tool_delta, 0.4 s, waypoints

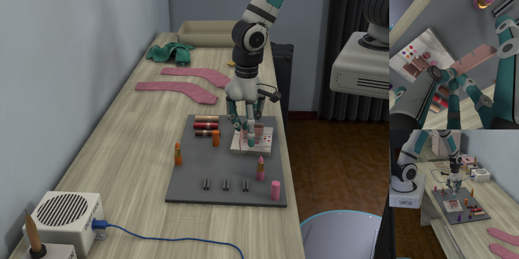R 113 541 999, -5 100 0, -98 -5 17, 0, tips 0 -6 145, 92 -30 144, 6 7 148, -6 7 148, -97 -31 142. Camera 1435, -2 48 88, 100 3 0

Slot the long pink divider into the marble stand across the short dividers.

R406475491495499505499t500514491i496501502m489485489r510487490l498499498
